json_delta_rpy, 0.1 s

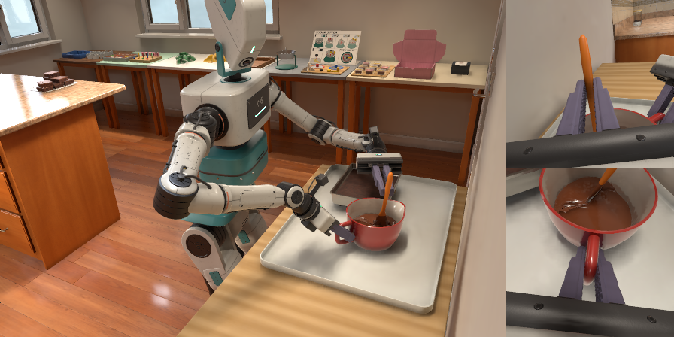R 467 -203 52, 52 47 -71, 67 -74 0, 14. L 562 -156 188, 24 -97 -9, -97 -24 0, 12. Base. Camera 596 -1194 762, -34 83 -44, 94 35 -7

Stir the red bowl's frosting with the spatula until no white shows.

{"right": {"grip": 0.00}, "left": {"position": {"x": -14.3, "y": -10.3, "z": 0.1}, "grip": 0.00}}
